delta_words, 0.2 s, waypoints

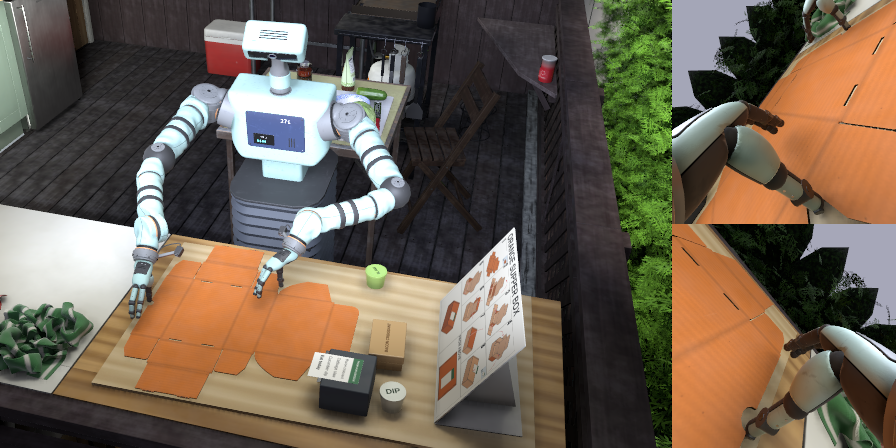R -446 1230 1405, -4 95 -30, -10 -30 -95, 81, tips 11 -12 102, 18 89 104, 3 90 105. L -131 1229 1492, -18 95 -25, 57 31 76, 81, tips 13 11 103, 18 -89 104, 3 -90 105. Base. Camera 1263, 2 56 83, 100 -4 0

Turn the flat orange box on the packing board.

R right 5 down 1 away 6 tipaway 0t506499500i500500500m500500500 L left 2 away 1 tipaway 0t500499500 B500500500
